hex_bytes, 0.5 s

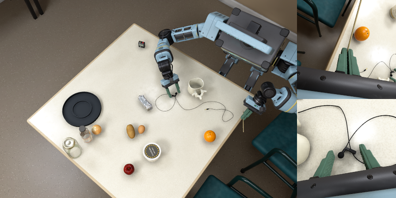R 126 1662 977, 32 79 -53, -86 0 -52, 58. L 494 1492 715, -46 81 -36, -85 -28 45, 1. Base. Camera 1680, -2 87 49, 100 3 0

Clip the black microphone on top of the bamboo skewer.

7F27FF81A800800800791800800800800800800FFD800800800
